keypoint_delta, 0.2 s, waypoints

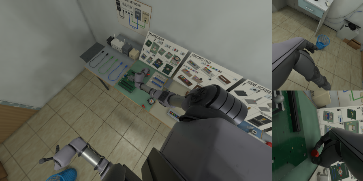R 120 856 522, 56 82 10, -1 -11 99, 9, tips 15 30 125, 22 63 126, 5 44 74, -11 40 67, -27 38 60. L -513 709 -183, -70 65 30, 2 -41 91, 96, tips 15 12 123, 26 -105 124, 5 -106 125, -16 -106 122, -40 -102 103. Base. Camera 875, 0 93 36, 100 0 0

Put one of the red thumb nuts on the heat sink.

R500500500500499508500501491t502514496i499487496m500500497r500500497l500500497 B500500500
